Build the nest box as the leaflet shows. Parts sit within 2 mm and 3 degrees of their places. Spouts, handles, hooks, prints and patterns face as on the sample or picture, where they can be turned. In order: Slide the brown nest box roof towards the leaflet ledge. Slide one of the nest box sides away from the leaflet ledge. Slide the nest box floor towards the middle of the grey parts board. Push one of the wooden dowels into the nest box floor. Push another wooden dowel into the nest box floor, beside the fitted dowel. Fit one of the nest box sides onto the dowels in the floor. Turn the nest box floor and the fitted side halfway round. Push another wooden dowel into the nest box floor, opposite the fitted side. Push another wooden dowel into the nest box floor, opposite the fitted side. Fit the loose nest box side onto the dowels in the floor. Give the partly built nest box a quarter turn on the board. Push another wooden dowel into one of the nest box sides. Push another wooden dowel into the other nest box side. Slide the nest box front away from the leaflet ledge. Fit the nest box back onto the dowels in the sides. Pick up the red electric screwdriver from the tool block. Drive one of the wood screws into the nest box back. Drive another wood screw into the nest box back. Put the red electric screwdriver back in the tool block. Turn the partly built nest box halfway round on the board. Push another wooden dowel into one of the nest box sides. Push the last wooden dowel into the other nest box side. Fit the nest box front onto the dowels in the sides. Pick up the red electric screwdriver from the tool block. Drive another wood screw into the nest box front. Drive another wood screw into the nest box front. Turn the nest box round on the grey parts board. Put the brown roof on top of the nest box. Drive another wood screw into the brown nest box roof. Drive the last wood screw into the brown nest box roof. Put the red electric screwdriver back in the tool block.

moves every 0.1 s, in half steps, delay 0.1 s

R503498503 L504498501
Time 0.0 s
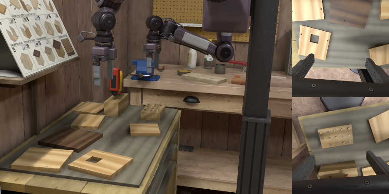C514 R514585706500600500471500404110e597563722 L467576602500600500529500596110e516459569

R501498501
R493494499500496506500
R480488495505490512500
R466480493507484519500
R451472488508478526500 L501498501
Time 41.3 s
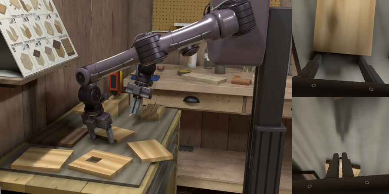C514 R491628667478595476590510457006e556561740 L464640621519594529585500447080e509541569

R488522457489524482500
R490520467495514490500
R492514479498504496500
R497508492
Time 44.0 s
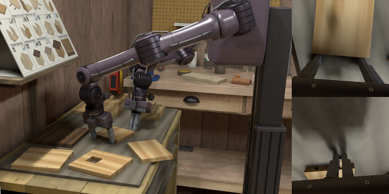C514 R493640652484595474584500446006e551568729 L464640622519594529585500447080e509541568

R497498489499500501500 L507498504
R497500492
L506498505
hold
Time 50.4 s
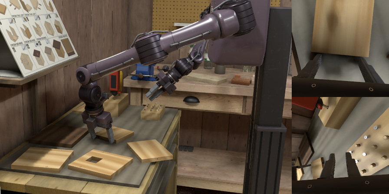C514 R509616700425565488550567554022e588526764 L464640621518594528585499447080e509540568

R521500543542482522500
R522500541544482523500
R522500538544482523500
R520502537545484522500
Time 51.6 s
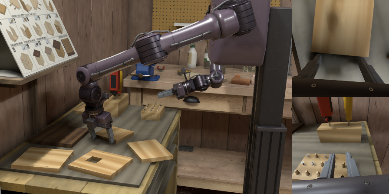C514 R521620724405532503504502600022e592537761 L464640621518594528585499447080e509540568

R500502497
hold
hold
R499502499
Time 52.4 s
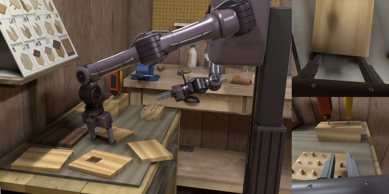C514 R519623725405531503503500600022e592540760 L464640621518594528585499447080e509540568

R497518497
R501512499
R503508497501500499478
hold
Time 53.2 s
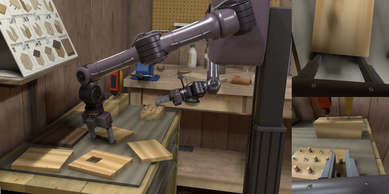C514 R518628725405531503503500600013e591543759 L464640621518594528585499447080e509540569

hold
hold
hold
R501492499
R501484499
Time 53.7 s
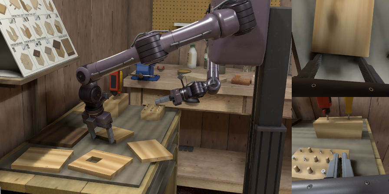C514 R518628725405531503503500600006e591543759 L464640621518594528585499447080e509540569

R501474499
R503466497
R501464496494500497500
R498466493487502496500
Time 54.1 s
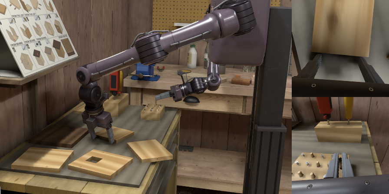C514 R518621725405533502503501600006e591537761 L464640621518594528585499447080e509540569

R494474486475506491500
R490482481465510485500
R490486478459512482500
R490490475455514481500
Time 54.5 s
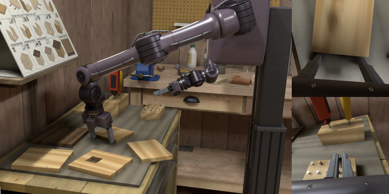C514 R516617721409542500511525596006e591529763 L464640621518594528585499447080e509540569

R489492474454516480500
R487494472455516478500
R487496472458518478500
R486500471458520478500
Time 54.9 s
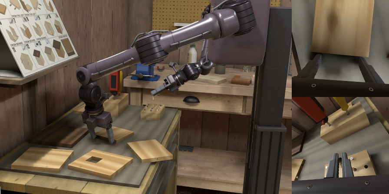C514 R513616717415553495526550583006e590523764 L464640621518594528585499447080e509540569

R484502470459522477500
R483504468459524477500
R483506466461526478500
R484508464462528477500
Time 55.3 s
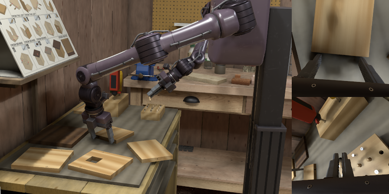C514 R508618709426566490552566554006e589520765 L464640621518594528585499447080e509540569

R482510463463528475500
R482510460465530474500
R481510459467532473500
R482510457467532473500
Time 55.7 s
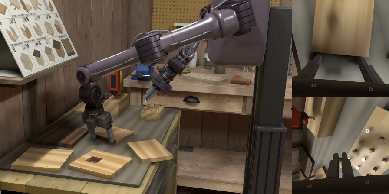C514 R504620702435575487571566526006e587523764 L464640621518594528585499447080e509540569

R482510454469532472500
R482508451470532470500
R482508446471534469500
R481510440473534467500
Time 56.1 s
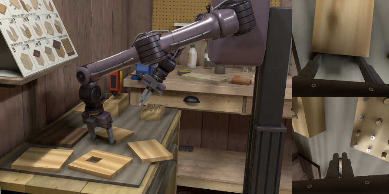C514 R499622691450585482587548488006e578536761 L464640621518594528585499447080e509540569

R481512432477532466500e423572457
R479516425478532464500e414570447
R479520419480532463500
R479522416482530463500
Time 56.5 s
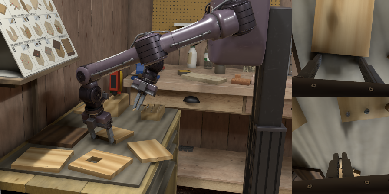C514 R494625677466591478590524463006e566548754 L464640621518594528585499447080e509540568

R479528422486524468500
R481530432490518475500
R488524454496510486500
R493516475498504496500
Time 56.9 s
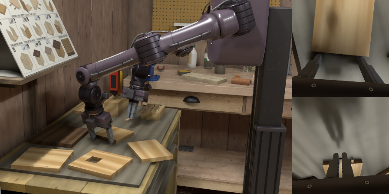C514 R489631661483595473585500447006e550559738 L463640621518594528585499447080e509540568

R498508490
hold
hold
hold
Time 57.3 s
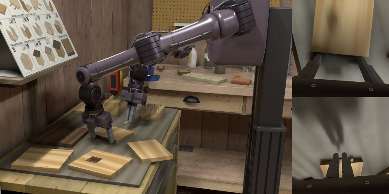C514 R488633659483595473585499447006e548561735 L464640621518594528585499447080e509540568

R495504503
R488510505 L503498500
R479518508 L501498501
R474522511503502500500 L500498500
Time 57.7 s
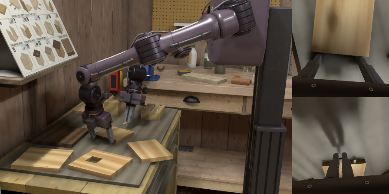C514 R486635660483595473585499447006e548561734 L464640621518594528585499447080e509540568

R475522510
R482520502 L501500499
R489514498
R494506495 L506498500
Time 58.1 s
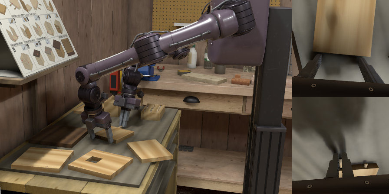C514 R480640661484595474584500446006e545562731 L463640621518594528585499447080e509540569

R497500492
R497498492 L507498501
R498498493 L506498503
R498498493
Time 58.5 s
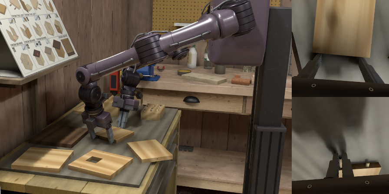C514 R479640660483595474584500446006e545562730 L463640621518594528585499447080e509540569

R498498493 L506498503
R498500493 L506498503
R498500493 L506498503
hold
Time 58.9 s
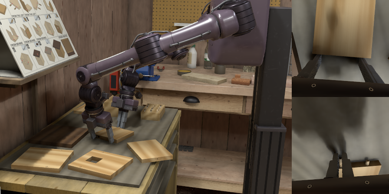C514 R479640659483595474584500446006e544562729 L464640622518594528585499447080e509540569

R500500494 L506498505
hold
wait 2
R500500494
R498502490 L509498505
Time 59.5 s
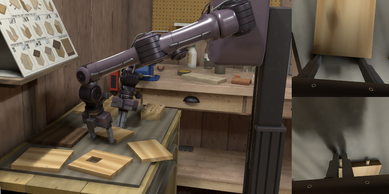C514 R479640659484595474584500446006e543562728 L463640622518595527585499447080e509540569

R495502488 L509498508
R494502486 L509498511
R493502483 L511498512
R490502481 L514498515
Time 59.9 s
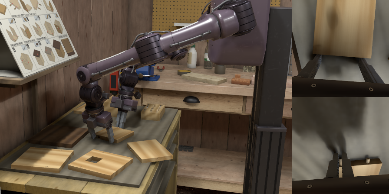C514 R478640658484595475584500446006e542562727 L464640622517595527585499448080e509540569

R490502478 L514498518
R490502478 L514498521
R490502478
R492502479 L515498522
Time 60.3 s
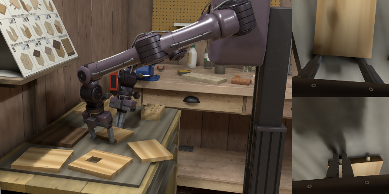C514 R477640656484596476584500446006e541562725 L464640622516595526586499448080e509540569

hold
R492502482
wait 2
R493502483 L514500518
R496502486 L511500515
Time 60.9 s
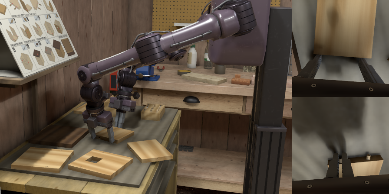C514 R477640656485596476584500446006e540562724 L464640622516595526586499449080e509540569

R498502490 L509498508
R500502494 L504498501
R501502496 L503498497
R503502497499500501516 L503498497
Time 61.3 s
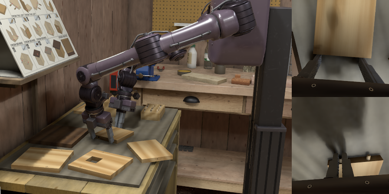C514 R476640656483595474584500446006e541563725 L463640621518595527585499448080e509541569

L503496497
hold
hold
R504498501
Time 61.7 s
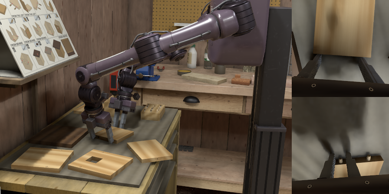C514 R476641655483595474584500446022e541563725 L463640621518594528585499447080e509540569

R506494503
R507490507 L504498498
R509486511
R511484515
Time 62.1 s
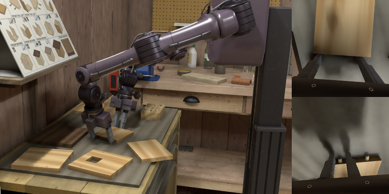C514 R477639656483595474584500446022e542562726 L463640621518594528585499447080e509540569

R508484512
R506488508
R504494504
hold
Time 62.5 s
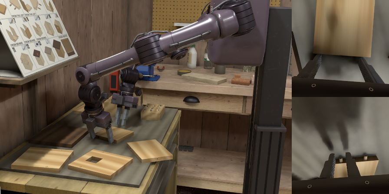C514 R478636659483595474584500446022e543561729 L463640621518594528585499447080e509540569

hold
hold
R504498501 L504498501500502500500 B500500501
R505498507500502500500 L505498507 B500501503
R505498512500504500500 L504498514500502500500 B500501507
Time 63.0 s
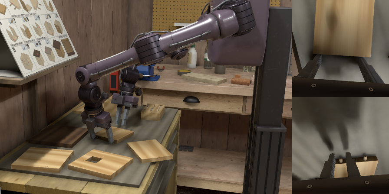C514 R479637659483595474584500446022e543561729 L463640621518594528585499447080e509540569

R507498519500504500500 L503498521500504500500 B501501510
R510498525500504500500 L503498527500506500500 B501502513
R510500531500506500500 L505498534500508500500 B501503516
R510500533500508500500 L506498538500508500500 B501503518
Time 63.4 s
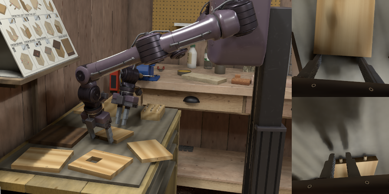C514 R479637659483595474584500446022e543561730 L463640621519594528584499446080e510540572

R513498536500508500500 L506498541500508500500 B501502520
R513498539500508500500 L505498542499508501500 B501502520
R512498540500508500500 L507498544499508501500 B501503521
R512498540500508500500 L507498544501508501500 B501503520
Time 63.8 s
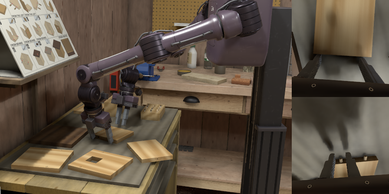C514 R479636659483595474584500446022e541559732 L463640621518595527584499446080e514540581

R513498536500508500500 L506498541501506501500 B501503520
R512498532500508500500 L506496535500506500500 B501503518
R510500531500506500500 L506494532500506500500 B500503516
R507498525500506500500 L506494527500506500500 B500502514
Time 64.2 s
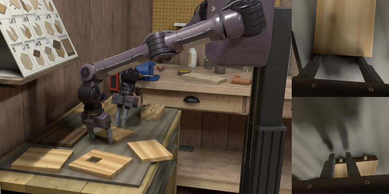C514 R479637659483595474584500446022e539557732 L463640621518594528585499447080e518541588

R510498519 L508496521500504500500 B501501512
R508500512501502501500 L509498514501504501500 B501501508
R502500507 L506500505 B500501504
L506498500500500500500
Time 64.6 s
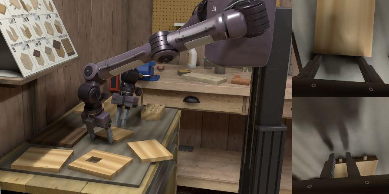C514 R479637659483595474584500446022e538556733 L463640621518594528584500446080e520541588

hold
hold
R503498500
hold
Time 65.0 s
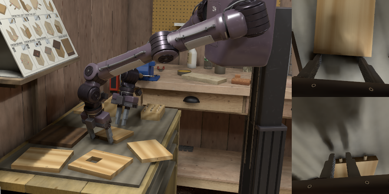C514 R479637659483595474584500446022e538556733 L463640621518594528585499447080e521541588

hold
R490494499500494503540
R476488500497484506540
R456480501496472510540
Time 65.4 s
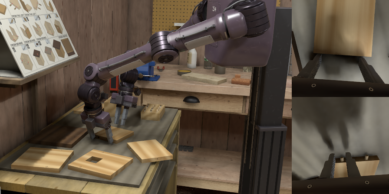C514 R477636659483595473586501449022e538556733 L463640621518594528585499447080e521541588

R439476502498464514540 L507496498
R431474499497458516540
R429474501497456519540
R432476501495456520540
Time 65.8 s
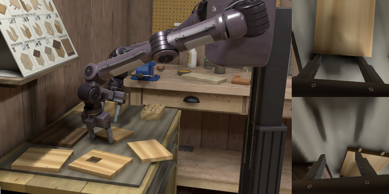C514 R461631660482592464597512480071e531552730 L463640621518594528585499447080e521541588

R438480500496456523540
R442482502497456524500
R446484503497458524500
R449486503497460527500
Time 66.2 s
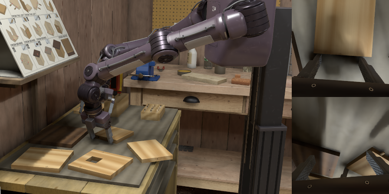C514 R449627660480588456596526508110e527550727 L463640621518594528585499447080e521541588

R452486505497460530500
R457482512499460528500
R457476521503462530500
R458468532506464529500
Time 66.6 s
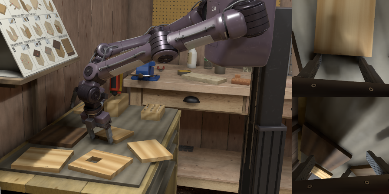C514 R438624662477582448582545535110e522548724 L463640621518594528585499447080e521541588

R460462547511464529500
R467458567518464525500
R475460585525466520500
R487466598532470512500
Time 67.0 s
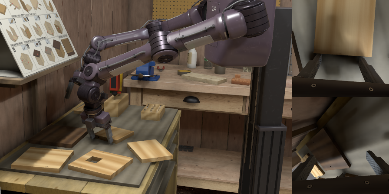C514 R429616675475583450558554560110e519541724 L463640621518594528585499447080e521541588

R504480606539474505500
R521496608541476499500
R534512609544478493500
R545524608543480488500
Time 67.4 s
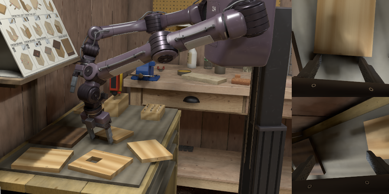C514 R430614699480594471542535584110e516531726 L463640621518594528585499447080e521541588

R551532599540482485500
R547538582535486485500
R539542562526490489500
R525536536517494493500
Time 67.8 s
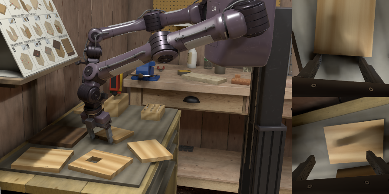C514 R439622719493600496533506594110e516529726 L463640621518594528585499447080e521541588

R514526515
R507512501503500500500
hold
hold
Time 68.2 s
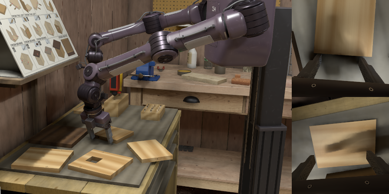C514 R441627723495600502531500595110e515531724 L463640621518594528585499447080e521541588

hold
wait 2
R507496498
hold
hold
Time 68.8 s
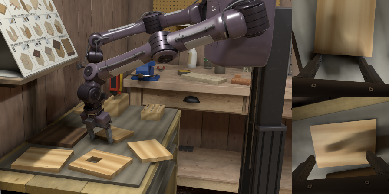C514 R442627723495600502532500595110e515531724 L463640621518594528585499447080e521541588

hold
R504506498
R504518498500498500500
R506534500
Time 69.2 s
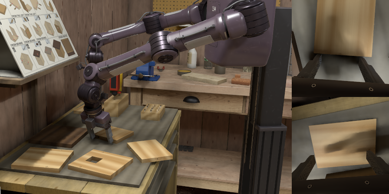C514 R442629723495600502531500595110e515532723 L463640621518594528585499447080e521541588

R507542501
R506540500
R504532498501500501500
R502518489
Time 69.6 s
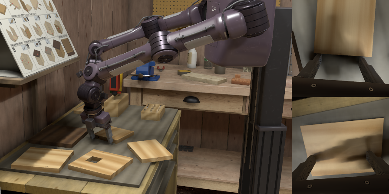C514 R442637724495600502531500595110e514536720 L463640621518594528585499447080e521541588

R500516479
R495516455
R491518441
R488518435
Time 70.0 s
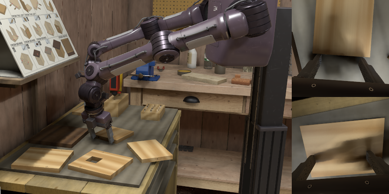C514 R440637717494600502531500595110e512537716 L463640621518594528585499447080e521541588

R491518433
R492518431
R491518430
R489518426501500501500
